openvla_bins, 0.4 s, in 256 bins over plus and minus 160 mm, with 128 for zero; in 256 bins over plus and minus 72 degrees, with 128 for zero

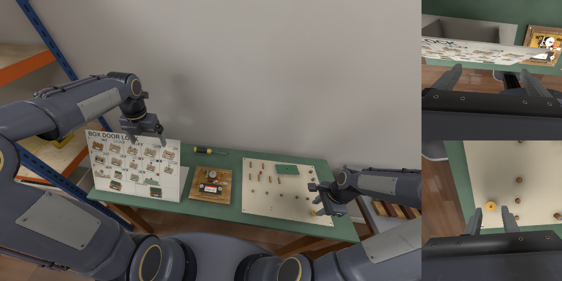R 436 274 639, 0 67 74, 14 -73 66, 36. L -233 3 588, 0 67 74, 99 11 -10, 110. Base. Camera 1590, 0 -67 -74

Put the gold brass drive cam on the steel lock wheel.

133 139 137 128 128 128 83 128 128 128 128 128 128 255 128 128 128
